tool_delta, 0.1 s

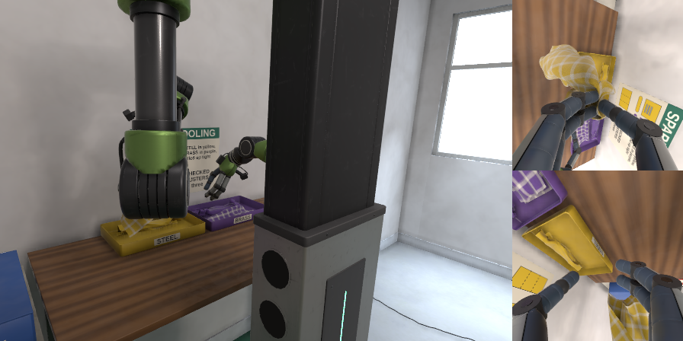R -156 299 1043, -58 81 -4, 32 19 -93, 49, tips 0 -34 145, 12 33 147, -12 33 146. L -321 128 902, -33 87 37, -60 -50 62, 0, tips 0 10 144, 12 -7 147, -12 -7 146. Base. Camera 1344, 1 21 98, 100 -4 0

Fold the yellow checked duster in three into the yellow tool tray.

R495501502512485507501t500500500i500500500m500500500 L493503493501500500500t500477487i500521489m500519490 B500500500
